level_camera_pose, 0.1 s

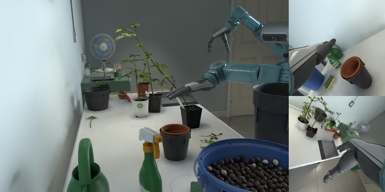R 427 131 1543, 0 100 0, -77 0 64, 96, tips 15 -12 123, 21 106 124, 4 106 125. L 146 301 963, -37 89 -27, 71 45 54, 29, tips 55 -104 74, 27 -143 97, 4 -154 102. Camera 484, -1 24 97, 100 4 0
R607533636500600500423500564096t500500500i500500500m500500500 L537575491463589473571545554029t500500500i500500500m500500500

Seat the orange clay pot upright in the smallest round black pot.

done
